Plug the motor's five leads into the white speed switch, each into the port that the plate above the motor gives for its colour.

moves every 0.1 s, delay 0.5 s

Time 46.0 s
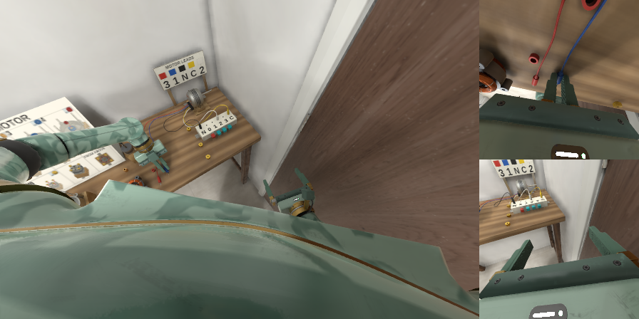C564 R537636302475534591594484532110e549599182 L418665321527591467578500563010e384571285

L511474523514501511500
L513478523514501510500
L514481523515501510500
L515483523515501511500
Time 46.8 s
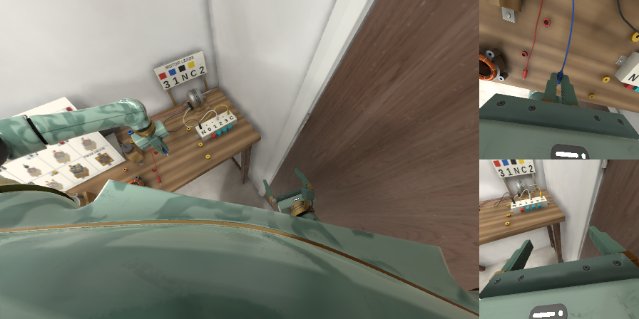C564 R537637302475534591594484531110e549599182 L423645336503600499579498561010e379562286

L519490522515501511500e520511516
L519492522514501511500
L520493522515501511500
L521494522515501511500
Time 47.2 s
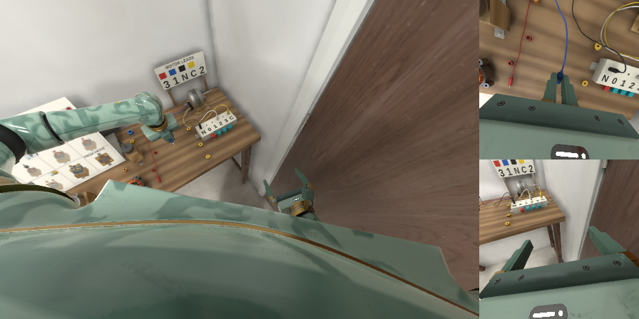C564 R537636302475534591594484531110e549599182 L431639346486597522580498560010e384565291

L521495523515501510500
L521497523515501510500
L522500523515501511500
L523502523515501511500
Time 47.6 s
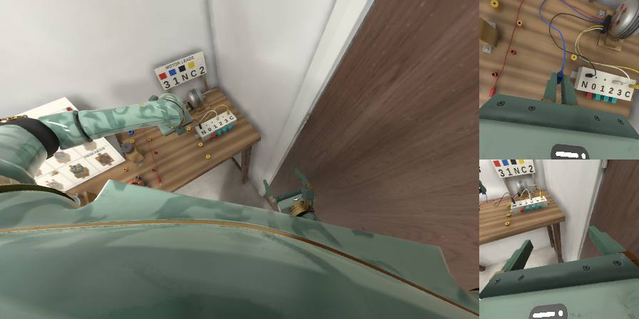C564 R537637302475534591594484531110e549599182 L439636356472586542581498558010e394571298

L525505523515501511500
L525508524514501511500
L526515524513501510500
L525521522511501508500
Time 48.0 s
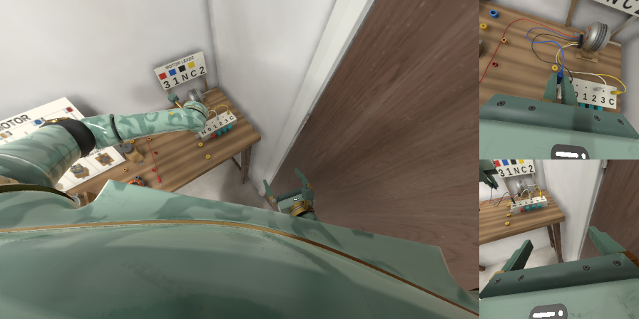C564 R537637302475534591594484531110e549599182 L449635366460569560582498557010e408578303

L520525515506501505500
L512525508
L506521503
L502515501
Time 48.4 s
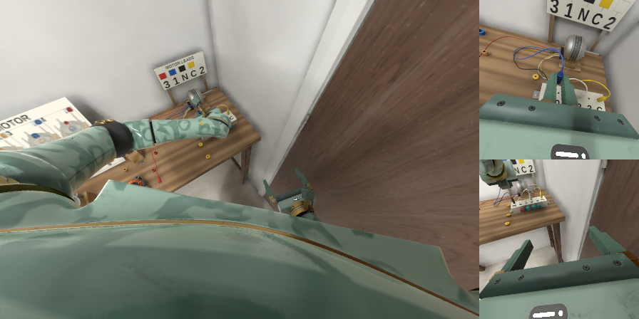C564 R537637302475534591594484531110e549599182 L459638377451548573583500556010e427584306

L500509499
hold
hold
hold
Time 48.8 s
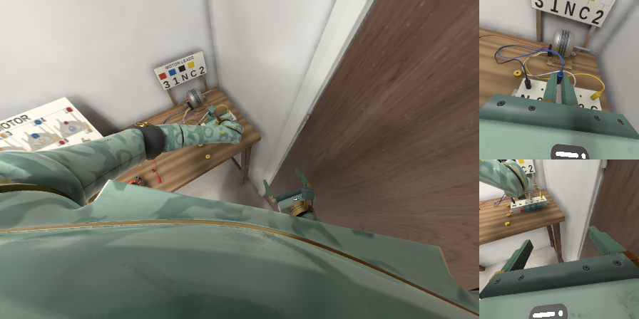C564 R537637302475534591594484531110e549599182 L466648382449541576583500556010e443587306

hold
hold
L500503500
L501506499
L502506499
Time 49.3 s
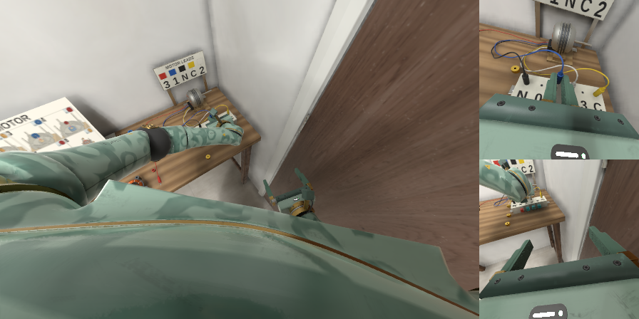C564 R537637302475534591594484531110e549599182 L466650382449542576583500556010e444587305

L501505499
L499505499
L500505500
L500506500
L500506500
